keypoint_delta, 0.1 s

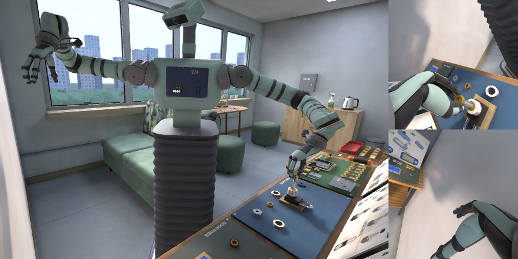R -470 22 645, 0 100 0, -3 0 -100, 81, tips 13 -10 103, 18 89 104, 3 90 105. L 359 310 624, 0 100 0, 92 0 39, 13, tips 13 -24 105, 21 -51 105, 6 -50 105. Base. Camera 421, 1 25 97, 100 -4 0

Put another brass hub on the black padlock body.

R500500500500500500500500500 L500510500488501495512501506t501488496i499505498m499506497 B500500500
